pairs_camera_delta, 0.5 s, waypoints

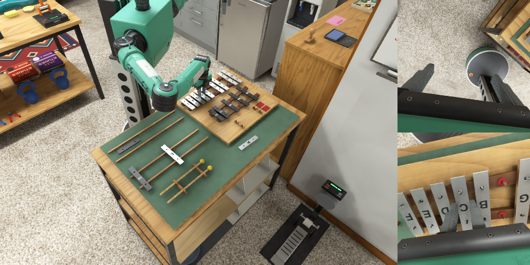R 17 -217 1505, 1 65 76, 72 -53 45, 23. L 172 -768 1644, 0 65 76, -33 71 -62, 110. Base. Camera 1054, 0 -65 -76

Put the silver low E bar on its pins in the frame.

R: position x=+0 y=+0 z=+0 rotation rx=-0.6 ry=+0.0 rz=+0.0 grip=+15 | L: position x=+0 y=+0 z=+0 rotation rx=+0.1 ry=+0.2 rz=-0.1
